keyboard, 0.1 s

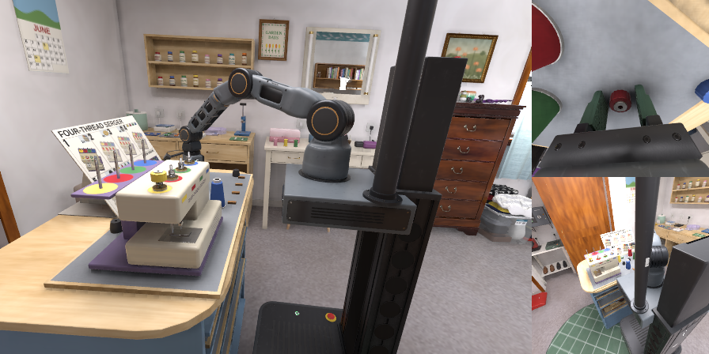R -298 381 1050, 0 100 0, -58 0 82, 44. Base. Camera 406, 2 33 94, 100 -5 0

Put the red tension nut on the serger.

> x28
